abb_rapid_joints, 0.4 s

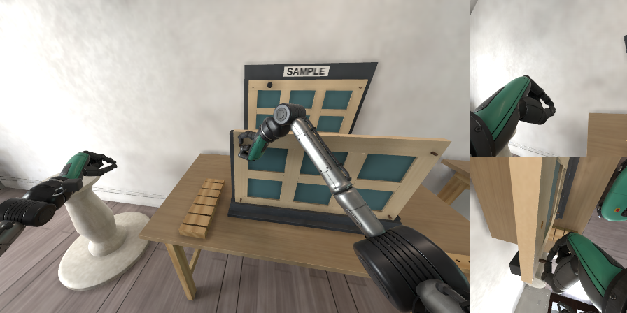R joints 68 2 -34 76 51 -85 162, 632 95 1102, 48 86 -19, -7 -18 -98, 0, tips 18 36 106, 19 53 108, 7 44 68, -10 42 60, -22 40 54. L joints -21 44 38 116 34 -18 44, 506 508 1064, 84 -9 -53, -51 -45 -73, 0, tips 15 -39 124, 17 -51 125, 7 -44 68, -10 -41 61, -21 -40 55. Torso joints 264. Base. Head 10 24. Camera 138 16 1343, 85 16 -50, 17 -98 -2
T_ROB_R: MoveAbsJ [67.7,2.0,-33.6,75.9,50.9,-85.3,162.4], vmax, fine, tool0;
T_ROB_R: g_MoveTo 0.0;
T_ROB_R: Set_thumb [17.8,35.7,106.0];
T_ROB_R: Set_index [18.9,53.4,107.9];
T_ROB_R: Set_middle [6.7,44.1,67.7];
T_ROB_R: Set_ring [-9.6,41.7,60.3];
T_ROB_R: Set_little [-21.6,40.1,54.1];
T_ROB_L: MoveAbsJ [-20.5,44.2,38.3,116.2,34.4,-18.4,44.0], vmax, fine, tool0;
T_ROB_L: g_MoveTo 0.0;
T_ROB_L: Set_thumb [15.2,-39.4,123.7];
T_ROB_L: Set_index [16.6,-51.5,125.1];
T_ROB_L: Set_middle [6.7,-43.7,68.1];
T_ROB_L: Set_ring [-9.5,-41.3,60.5];
T_ROB_L: Set_little [-21.1,-40.5,54.9];
Set_torso [264.4];
Set_base [0.0,0.0,0.0];
Set_head [10.0,24.1];

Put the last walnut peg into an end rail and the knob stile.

T_ROB_R: MoveAbsJ [68.7,1.3,-33.4,73.3,50.9,-84.5,161.2], vmax, fine, tool0;
T_ROB_R: Set_thumb [17.9,37.8,105.0];
T_ROB_R: Set_index [19.3,51.4,106.8];
T_ROB_R: Set_middle [6.6,44.2,67.5];
T_ROB_R: Set_ring [-9.7,41.8,59.9];
T_ROB_R: Set_little [-21.2,40.2,53.6];
T_ROB_L: Set_thumb [15.6,-41.9,123.0];
T_ROB_L: Set_index [17.2,-49.4,124.3];
T_ROB_L: Set_middle [6.6,-43.7,68.4];
T_ROB_L: Set_ring [-9.6,-41.0,60.7];
T_ROB_L: Set_little [-21.6,-40.4,54.8];
Set_head [9.8,24.1];
